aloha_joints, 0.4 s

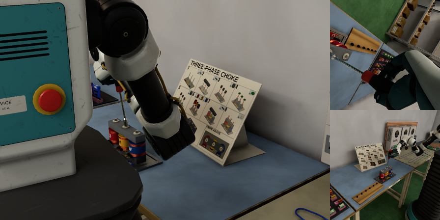R joints 12 28 116 23 -73 -77, 535 -380 275, 64 -59 -50, 48 81 -34, 23, tips 16 24 124, 23 64 125, 5 60 125, -10 43 56, -22 42 51. Torso joints 447. Base. Camera -712 85 663, 83 -42 -35, -46 -89 -1
[0.213, 0.487, 2.028, 0.394, -1.270, -1.337, 0.24, 0.016, 0.024, 0.124, 0.023, 0.064, 0.125, 0.005, 0.060, 0.125, -0.010, 0.043, 0.056, -0.022, 0.042, 0.051, 0.447, 0.000, 0.000, 0.000]

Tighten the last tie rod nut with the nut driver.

[0.214, 0.498, 2.005, 0.323, -1.240, -1.115, 0.08, 0.014, 0.049, 0.116, 0.021, 0.049, 0.120, 0.005, 0.050, 0.120, -0.010, 0.044, 0.056, -0.021, 0.041, 0.051, 0.447, 0.000, 0.000, 0.000]
